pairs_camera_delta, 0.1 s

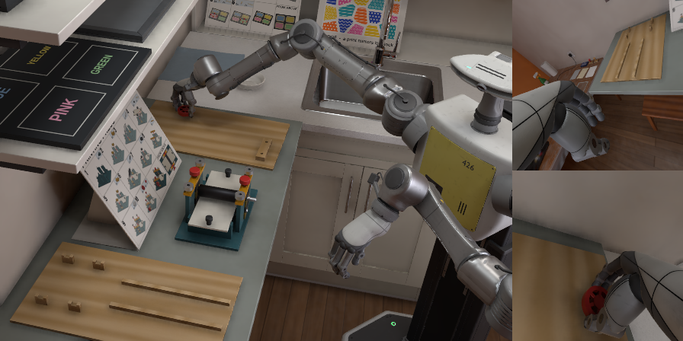R -253 -212 2265, -5 80 60, -69 -46 55, 47, tips 13 18 134, 25 79 135, 7 83 135, -12 77 131. L 211 214 1489, -6 79 60, 84 -28 46, 30, tips 15 -28 134, 25 -74 135, 7 -73 135, -11 -74 131. Base. Camera 1235, 6 -80 -60

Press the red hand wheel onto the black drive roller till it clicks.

R: position x=+0 y=-9 z=-7 grip=-15 thumb thumb_x=+4 thumb_y=+46 thumb_z=-16 index index_x=-3 index_y=-26 index_z=-8 middle middle_x=+0 middle_y=-18 middle_z=-5 ring ring_x=+0 ring_y=-7 ring_z=-2 | L: position x=+0 y=+0 z=+0 grip=-1 thumb thumb_x=+0 thumb_y=+0 thumb_z=+0 index index_x=-1 index_y=-1 index_z=+0 middle middle_x=+0 middle_y=+1 middle_z=+0 ring ring_x=+0 ring_y=+0 ring_z=+0 | base forward=+0 left=+0 turn_left=+0.0
